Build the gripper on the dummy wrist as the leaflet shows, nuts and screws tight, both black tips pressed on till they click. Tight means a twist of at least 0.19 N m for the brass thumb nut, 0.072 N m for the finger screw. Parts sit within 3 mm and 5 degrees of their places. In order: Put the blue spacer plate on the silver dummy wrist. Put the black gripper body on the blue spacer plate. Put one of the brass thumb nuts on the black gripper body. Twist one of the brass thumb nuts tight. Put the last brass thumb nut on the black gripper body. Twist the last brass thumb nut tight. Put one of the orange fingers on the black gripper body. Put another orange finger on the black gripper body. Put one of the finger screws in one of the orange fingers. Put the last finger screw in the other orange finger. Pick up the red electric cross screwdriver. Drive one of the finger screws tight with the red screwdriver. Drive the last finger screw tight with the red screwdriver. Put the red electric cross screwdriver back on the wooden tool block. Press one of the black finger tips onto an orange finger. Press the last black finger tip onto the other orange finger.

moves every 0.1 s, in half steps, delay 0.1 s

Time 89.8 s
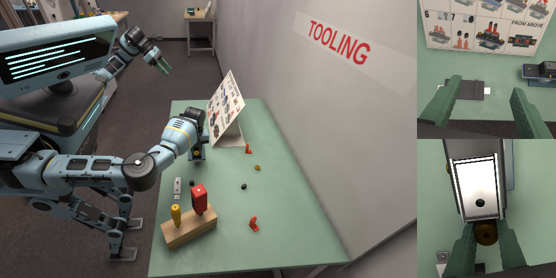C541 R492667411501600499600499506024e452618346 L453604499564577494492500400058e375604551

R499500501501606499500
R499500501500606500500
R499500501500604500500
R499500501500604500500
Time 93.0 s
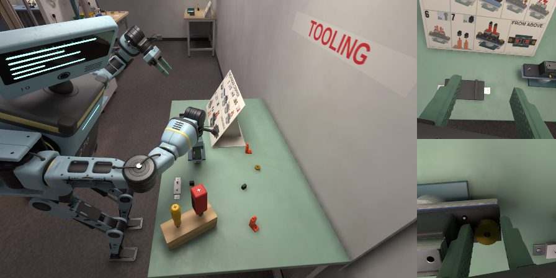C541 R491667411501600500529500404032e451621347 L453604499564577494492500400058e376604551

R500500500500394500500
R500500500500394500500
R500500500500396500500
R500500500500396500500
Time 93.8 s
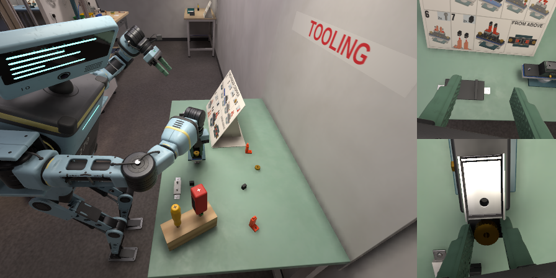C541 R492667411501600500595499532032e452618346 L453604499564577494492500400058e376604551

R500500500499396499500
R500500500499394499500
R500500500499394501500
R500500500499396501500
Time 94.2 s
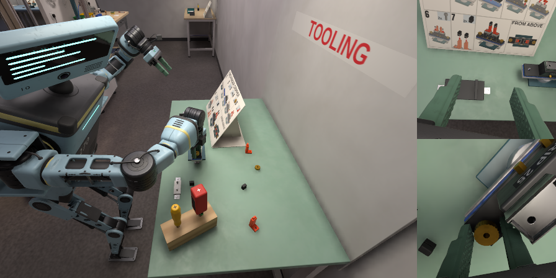C541 R492667411501600500534500594032e452616346 L453604499564577494492500400058e376604551

R500500500500396500500
R500500500500396500500
R500500500499398501500
R501500501499412501500
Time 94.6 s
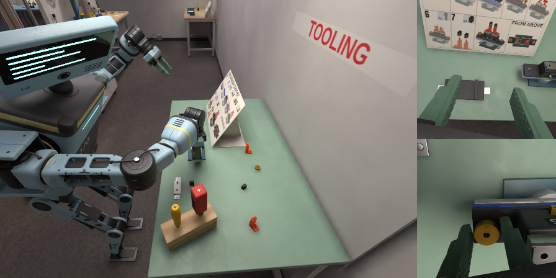C541 R492667411501600500457500590032e452615346 L453604499564577495492500400058e376604551

R501500501500438500485
R500500500500490500500
R499500499500540500500
R499500499500576500500
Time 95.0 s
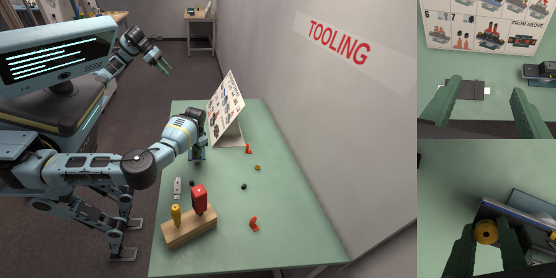C541 R492667411501600500442501582025e452615346 L453604499564577494492500400058e376604551

R497500500500598500500
R499500501500606500500
R499500501500606500500
R499500501501606499500
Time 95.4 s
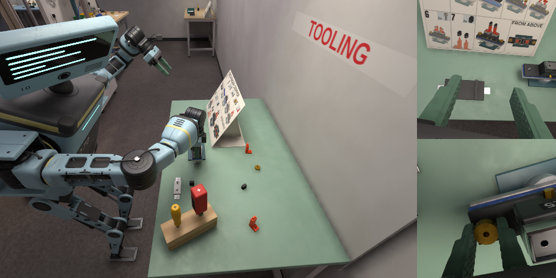C541 R492667411501600500511500599024e452615346 L453604499564577494492500400058e376604551

R499500501501604499500e499512499
R499500501500604500500
R499500501500606500500
R499500501501606499500
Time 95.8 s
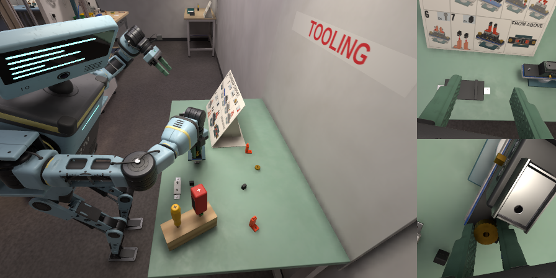C541 R492667411501600499579500562024e452617346 L453604499564577494492500400058e376604551

R500500503501604499500
R500500503501604499500
R500500503501606499500
R500500503501606499500
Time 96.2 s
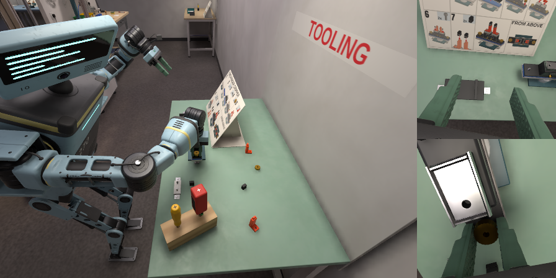C541 R492667411501600499599499487024e452618346 L453604499564577495492500400058e376604551

R500500503501604499500
R500500503501604499500
R501500501501604499500
R501500501501606499500
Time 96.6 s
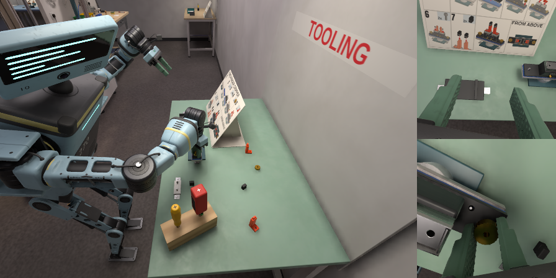C541 R491667411501600500552500414024e451621346 L453604499564577495492500400058e376604551

R501500501500606500500
R501500501500604500500
R501500501501604499500
R501500501501606499500
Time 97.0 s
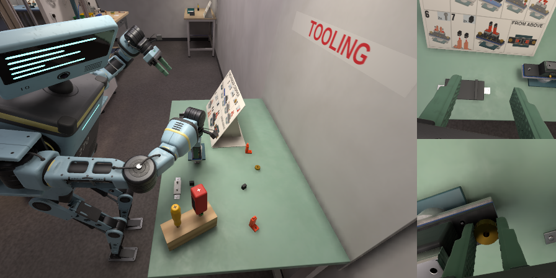C541 R491667411500600500484500401024e451622347 L453604499564577495492500400058e376604551

R503500500500606500500
R503500500500606500500
R503500500500606500500
R501500499500604500500e497518506
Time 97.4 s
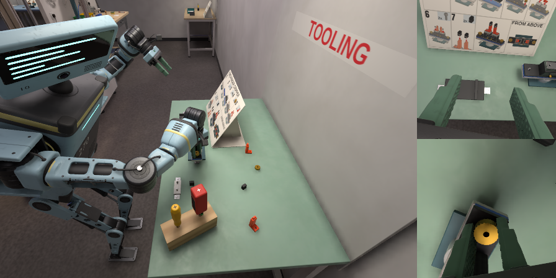C541 R491667411501600500418500443024e451624347 L453604499564577494492500400058e376604551

R501500499500602500500
R501500499500588500500
R500500500500568500500
R500500500500538500500
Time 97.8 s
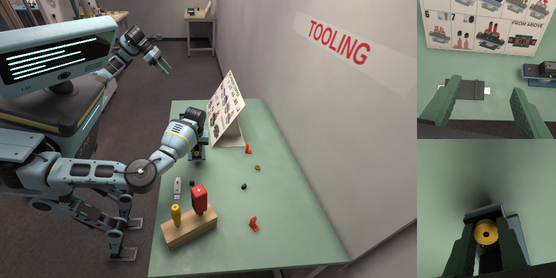C541 R492667411501600500400501509024e450627349 L453604499564577494492500400058e376604551

hold
hold
R500500500500474500510
R500500500500444500508
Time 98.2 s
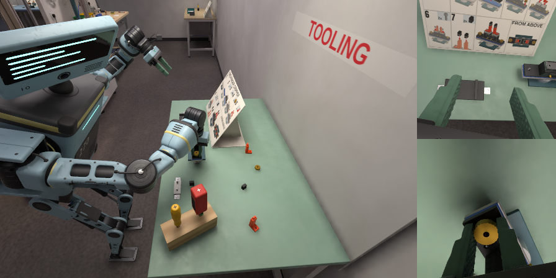C541 R492667411500600500402501518026e450628349 L453604499564577494492500400058e376604551

R500498500500420500500
R499500501500402500500
R499500501500396500500
R500500500500396500500
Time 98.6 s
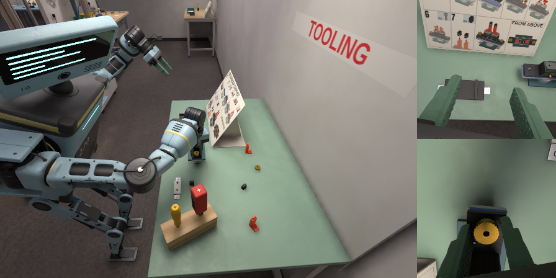C541 R491667412500600500411500455032e451626348 L453604499564577494492500400058e376604551

R500500500500396500500
R500500500500394500500
R501498501500394500500
R501500501500396500500
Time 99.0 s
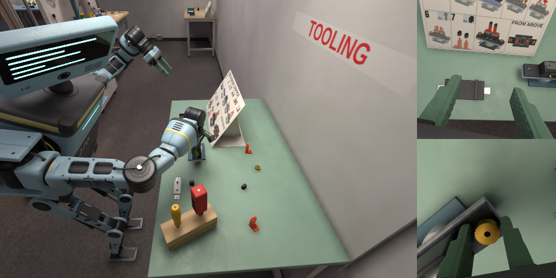C541 R492667411501600500480500402032e451622347 L453604499564577494492500400058e376604551

R500500500500396500500
R500500500500394500500
R500500500500394500500
R499500501500396500500
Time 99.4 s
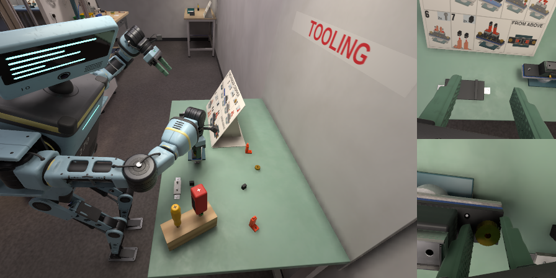C541 R492667412501600500548499412032e452621347 L453604499564577495492500400058e376604551

R500500500500396500500
R501500499500396500500
R501500499500396500500
R500500500500394500500
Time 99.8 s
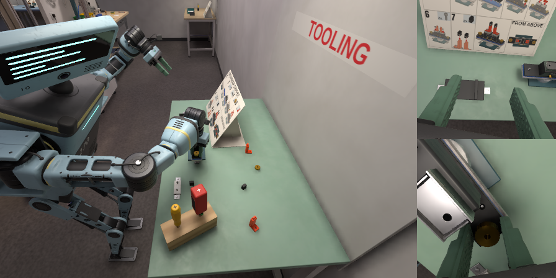C541 R492667412501600500598499482032e452618346 L453604499564577494492500400058e376604551

R500500500500394500500
R500500500500396500500
R500500500500396500500
R500500500499394501500
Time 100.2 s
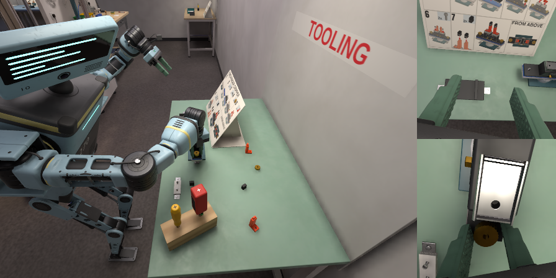C541 R492667412501600500587499550032e452617346 L453604499564577494492500400058e376604551

R500500500497394500500
R500500500500396500500
R500500500500396500500
R500500500500396500500
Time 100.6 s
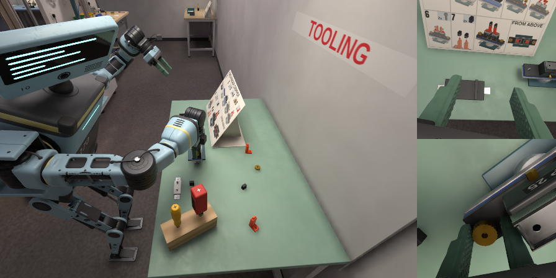C541 R492667411501600500525500597032e452616346 L453604499564577494492500400058e376604551

R499500501500394500500
R500500500500398500500
R500500500499414501500
R500500500499438501485
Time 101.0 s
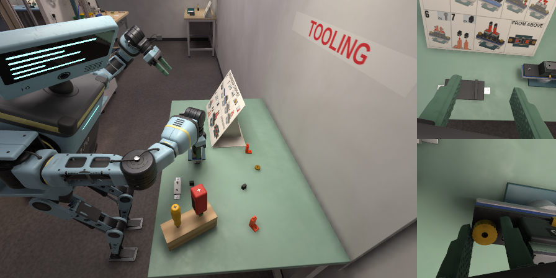C541 R492667412501600500444500583032e452615346 L453604499564577494492500400058e376604551

R500498500500488500500
R499498501501540499500
R499498501501578499500
R499498501500598500493
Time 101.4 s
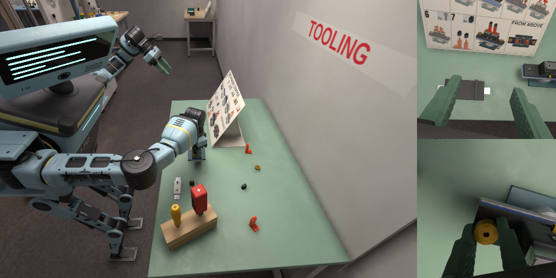C541 R492667411501600500454501589024e452615346 L453604499564577494492500400058e376604551

R497498503500604500500
R497498503500606500500
R497498503501606499500
R499498504501606499500
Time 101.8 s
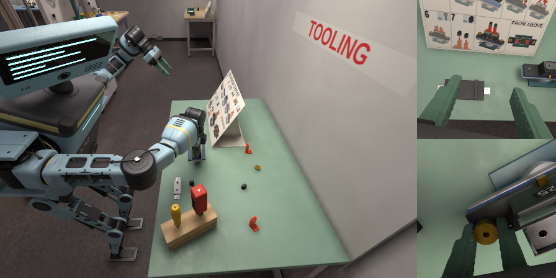C541 R492667411501600499530501595024e452616346 L453604499564577495492500400058e376604551

R499498504503606500500e500514506
R499498504503606500500
R499498504501606499500
R499498504501606499500
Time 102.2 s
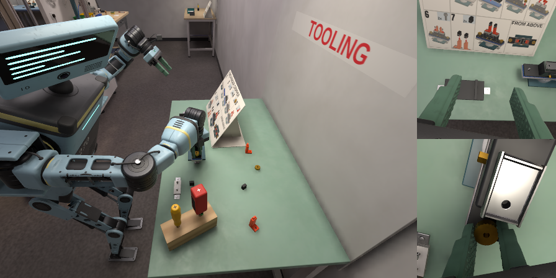C541 R492667411501600499589500545024e452618346 L453604499564577494492500400058e376604551

R499498504501606499500
R501498504501606499500
R501498504501606499500
R501498504501606499500
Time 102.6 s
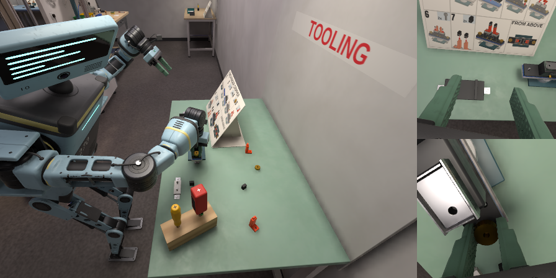C541 R492667411500600499595499467024e452619347 L453604499564577495492500400058e376604551

R501498504501606499500
R501498504501606499500
R501498504501606499500
R501498504501606499500
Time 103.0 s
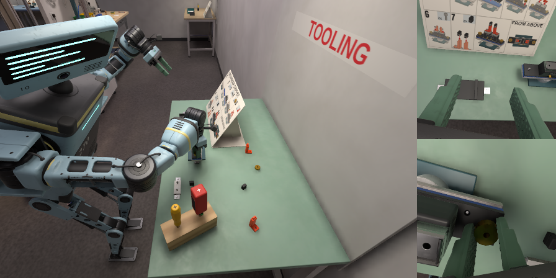C541 R491667411500600499543499410024e451621347 L453604499564577495492500400058e376604551

R501498504500606497500
R501498504500606497500
R501498504501606499500
R500498503501606499500
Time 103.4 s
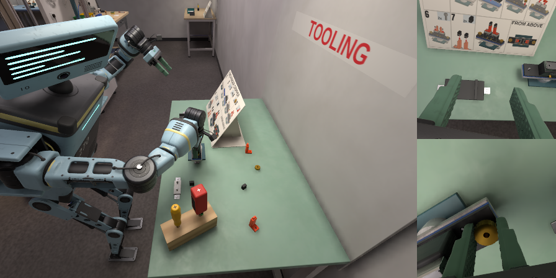C541 R492667411500600499456500410024e451623347 L453604499564577495492500400058e376604551

R500498503501606499500
R500498503501606499500
R500498503501606499500
R500498503501602499500
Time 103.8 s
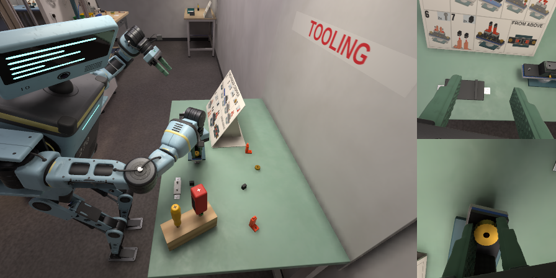C541 R492667411501600499408501460024e451625348 L453604499564577495492500400058e376604551

R500498503500588500500
R500498503500568500500
R500498503501538499500
hold
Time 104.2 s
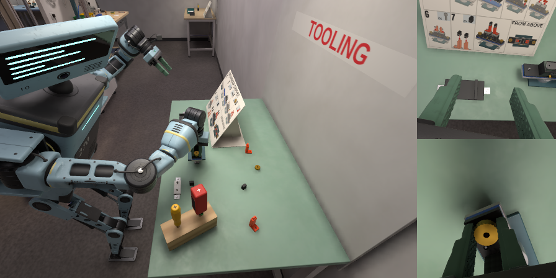C541 R492667411501600499402501518024e450627349 L453604499564577495492500400058e376604551

hold
R501498501500474500510
R500498500500444500508
R500500500500420500500
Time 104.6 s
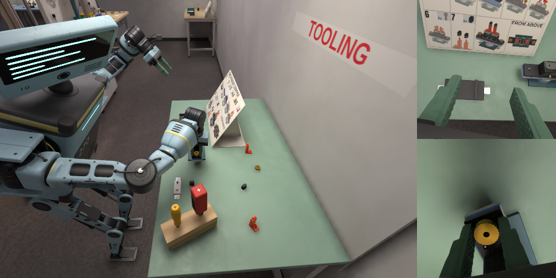C541 R492667411501600499400501506034e450627349 L453604499564577495492500400058e376604551

R500502497500404500500
R501500499500396500500
R500498500500394500500
R500500500500394500500
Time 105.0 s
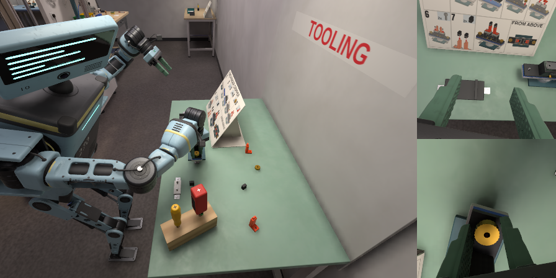C541 R492667411501600500422500438032e451624347 L453604499564577494492500400058e376604551

R500500500500396500500
R500500500500396500500
R500500500500396500500
R500500500500396500500
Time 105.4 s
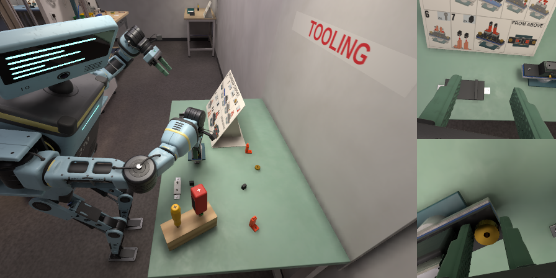C541 R492667411501600500490500401032e451622347 L453604499564577494492500400058e376604551

R500500500500394500500
R500500500500394500500
R500500500500396500500
R501500499499396499500
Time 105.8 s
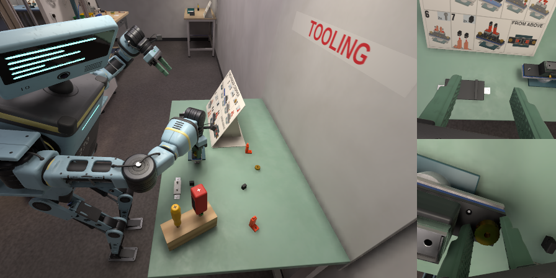C541 R492667411501600500564500423032e452620346 L453604499564577494492500400058e376604551

R500500500499396499500
R500498500499394501500
R500500500499394501500
R500500500500396500500
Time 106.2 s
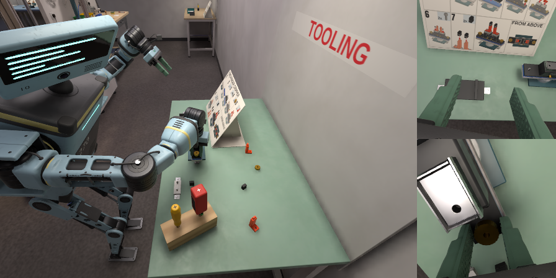C541 R492667411501600499600499493032e452618346 L453604499564577494492500400058e376604551

R500500500500396500500
R500500500500396500500
R500500500499396501500
R500500500499394501500
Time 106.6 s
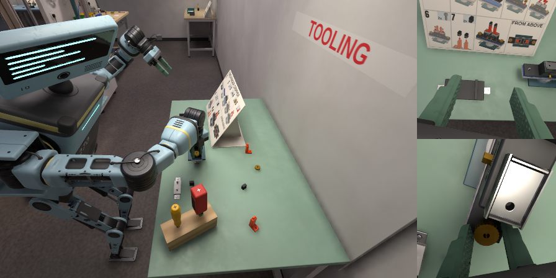C541 R492667411501600500575499566032e452617346 L453604499564577494492500400058e376604551

R500500500500394500500
R500500500500396500500
R500500500499396501500
R500500500499394501500
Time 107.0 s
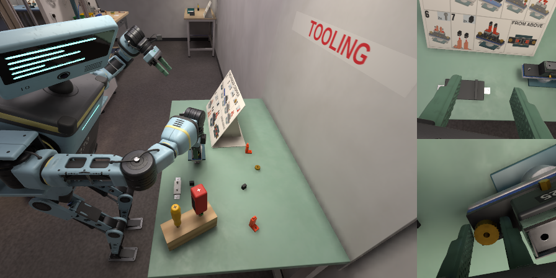C541 R492667411501600500505500600032e452615346 L453604499564577494492500400058e376604551

R500500500500398500500
R500500500500414500500
R500500500500438500485
R500500500500488500500
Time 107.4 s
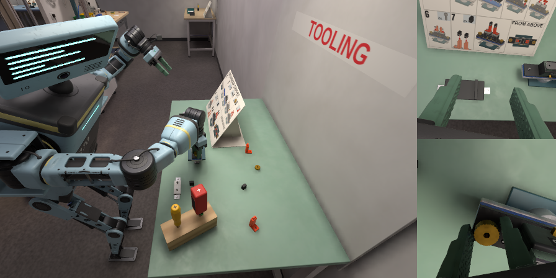C541 R492667411501600500436501577031e452615346 L453604499564577494492500400058e376604551

R500500500500540500500
R500500500500578500500
R500500500500598500500
R500500500500604500500e499512501
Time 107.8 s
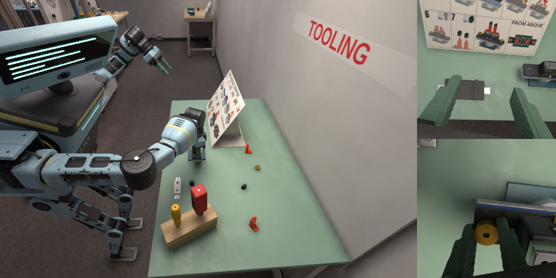C541 R492667411501600500471500596024e452615346 L453604499564577494492500400058e376604551

R500500500500604500500
R500500500500604500500
R500500500501606499500
R500500500501606499500
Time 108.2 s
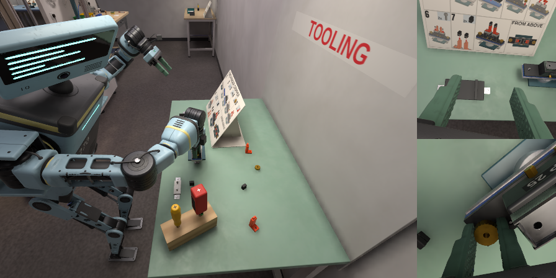C541 R492667411501600500548500588024e452617346 L453604499564577494492500400058e376604551

R500500500501604499500
R500500500501604499500
R500500500501606499500
R500500500500606500500
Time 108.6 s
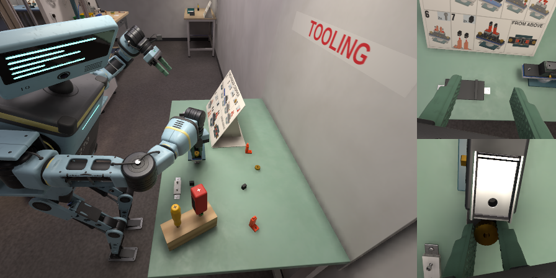C541 R492667411501600500596499526024e452618346 L453604499564577494492500400058e376604551

R500500500500604500500
R500500500501604499500
R500500500501606499500
R500500500500606500500
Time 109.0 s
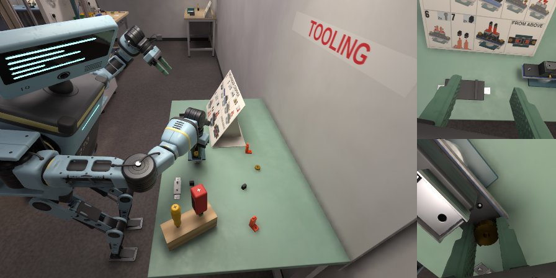C541 R492667411501600500586499449024e452619346 L453604499564577494492500400058e376604551

R500500500500604500500
R500500500500604500500
R500500500500606500500
R500500500500606500500
